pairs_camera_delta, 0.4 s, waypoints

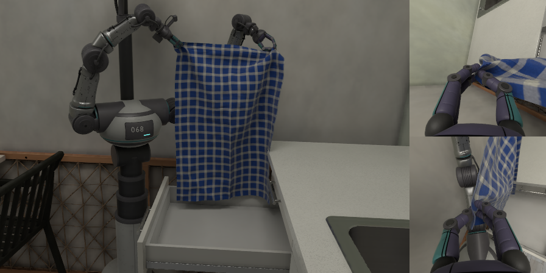R -92 -335 1347, 64 42 64, 39 54 -74, 0, tips 0 -6 97, 8 0 98, -8 1 98. L 259 -335 1391, 66 67 -35, -67 73 13, 0, tips 0 5 96, 8 -2 97, -8 -2 97. Camera 1382, 2 -96 -29

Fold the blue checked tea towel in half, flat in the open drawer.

R: position x=-1 y=+0 z=+0 rotation rx=+0.0 ry=-0.1 rz=-0.3 thumb thumb_x=+0 thumb_y=+20 thumb_z=-12 index index_x=+0 index_y=-16 index_z=-10 middle middle_x=+0 middle_y=-16 middle_z=-9 | L: position x=+1 y=+1 z=+0 rotation rx=-0.1 ry=+0.1 rz=+0.1 thumb thumb_x=+0 thumb_y=-18 thumb_z=-11 index index_x=+0 index_y=+15 index_z=-9 middle middle_x=+0 middle_y=+13 middle_z=-8
